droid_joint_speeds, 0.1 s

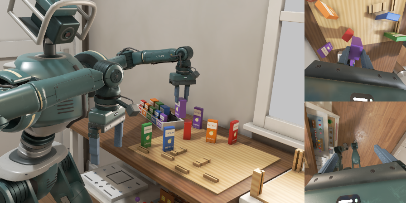R joints 111 54 -91 121 -71 98 -112, 364 -202 243, 0 0 -100, 0 -100 0, 110. L joints 85 96 -72 104 -86 102 -38, 332 515 195, 0 0 -100, -73 -69 0, 33. Torso joints 398. Base. Camera 798 -958 647, -36 88 -29, 92 39 4

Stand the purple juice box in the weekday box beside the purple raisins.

[0.00, 0.00, 0.00, -0.01, 0.00, 0.01, -0.01, 0.00, 0.43, 0.36, -0.34, -0.30, -0.11, 0.11, -0.53, 0.71, -0.003, 0.000, 0.000, 0.00]
